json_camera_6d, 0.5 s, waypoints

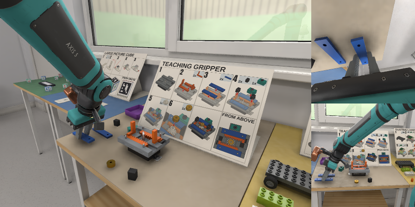R -261 107 645, -37 73 57, -60 28 -75, 23. Camera 351, -1 -94 -35
{"arm": {"position": [-0.261, 0.107, 0.645], "rotation": [0.706, 0.623, -0.336, -0.602, 0.277, -0.749], "gripper": 0.023}}

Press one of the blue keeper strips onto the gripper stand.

{"arm": {"position": [-0.190, 0.068, 0.591], "rotation": [0.696, 0.628, -0.347, -0.615, 0.274, -0.739], "gripper": 0.000}}
